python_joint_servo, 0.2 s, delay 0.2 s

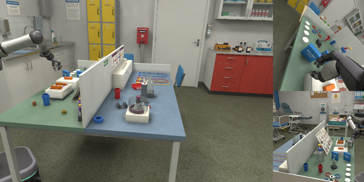R joints 114 21 56 103 -114 -54 88, 531 25 130, 0 0 -100, 99 10 0, 18, tips 13 24 104, 20 55 105, 5 55 105, -8 34 55. Torso joints 817. Base. Camera -60 -1691 560, 63 69 -34, 75 -66 3
arm.servo_j([1.989, 0.367, 0.984, 1.803, -1.991, -0.937, 1.544])
arm.gripper.move(0.018)
arm.move_thumb(0.013, 0.024, 0.104)
arm.move_index(0.020, 0.055, 0.105)
arm.move_middle(0.005, 0.055, 0.105)
arm.move_ring(-0.008, 0.034, 0.055)
torso.move(0.817)
base.move(0.000, 0.000, 0.000)

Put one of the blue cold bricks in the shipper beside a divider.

arm.servo_j([1.991, 0.370, 0.984, 1.809, -1.994, -0.938, 1.548])
arm.gripper.move(0.019)
base.move(0.080, 0.052, -0.027)
